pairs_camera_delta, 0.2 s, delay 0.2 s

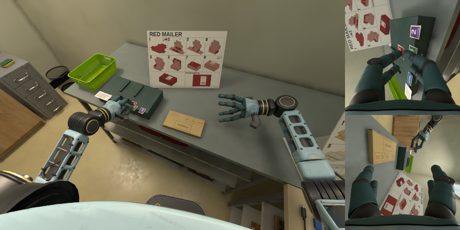R 211 -25 591, -95 3 32, -28 -53 -80, 112, tips 18 -66 131, 19 66 131, -19 66 131, -19 -66 131. L -208 -49 637, 34 -35 87, -20 88 43, 2, tips 19 9 131, 19 -9 131, -19 -14 131, -19 25 131. Base. Head 10 54. Camera 1394, 0 -58 -81

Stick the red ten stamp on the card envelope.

R: position x=+1 y=+0 z=+0 thumb thumb_x=+0 thumb_y=+0 thumb_z=+0 index index_x=+0 index_y=-1 index_z=+0 middle middle_x=+0 middle_y=+0 middle_z=-1 ring ring_x=+0 ring_y=+1 ring_z=+0 | L: position x=+108 y=+10 z=-11 rotation rx=-4.3 ry=-2.0 rz=+0.2 grip=+10 thumb thumb_x=+0 thumb_y=+4 thumb_z=+0 index index_x=+0 index_y=-4 index_z=+0 middle middle_x=+0 middle_y=+1 middle_z=+0 ring ring_x=+0 ring_y=-11 ring_z=+0 | base forward=+0 left=+0 turn_left=+0.0
